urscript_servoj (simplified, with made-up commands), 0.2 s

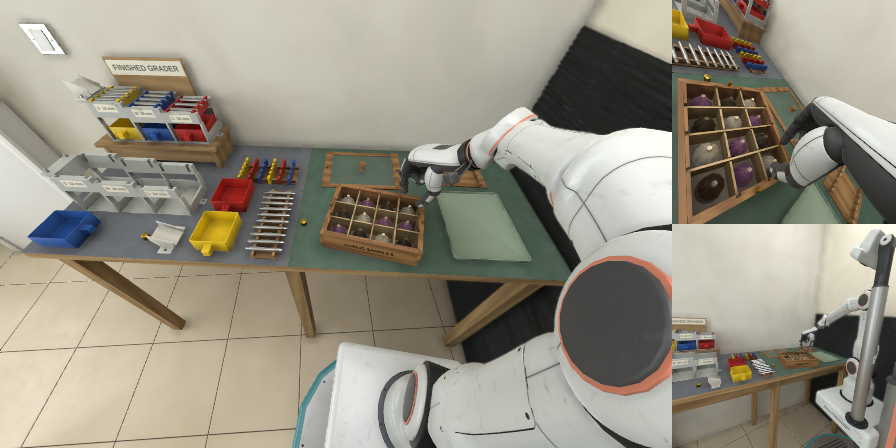R joints 12 -5 118 29 56 -91, 554 33 126, 5 5 -100, 76 64 7, 22, tips 21 36 177, 22 98 178, 9 62 102, -14 57 90, -31 57 82. Torso joints 373. Base. Camera 17 168 614, 63 10 -77, 16 -99 0
servoj([0.2041, -0.0941, 2.0600, 0.5023, 0.9853, -1.5899])
rq_move(213)
set_thumb([0.021, 0.036, 0.177])
set_index([0.022, 0.098, 0.178])
set_middle([0.009, 0.062, 0.102])
set_ring([-0.014, 0.057, 0.090])
set_little([-0.031, 0.057, 0.082])
set_torso([0.373])
set_base([0.000, 0.000, 0.0000])

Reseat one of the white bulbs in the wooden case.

servoj([0.1938, -0.0163, 1.9693, 0.5101, 0.9736, -1.5783])
rq_move(212)
set_middle([0.009, 0.062, 0.105])
set_ring([-0.014, 0.057, 0.093])
set_little([-0.031, 0.056, 0.083])
set_base([0.000, 0.000, 0.0001])
